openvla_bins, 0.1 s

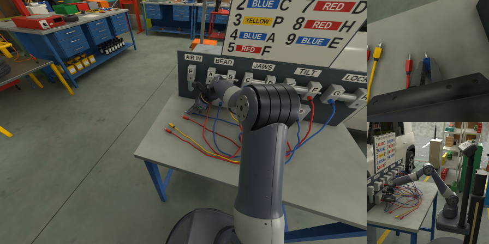R 37 -59 762, -55 45 71, 27 -70 66, 14. Base. Camera 531, 0 -69 -73

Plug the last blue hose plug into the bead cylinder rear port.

128 124 123 128 128 128 0 128 128 128
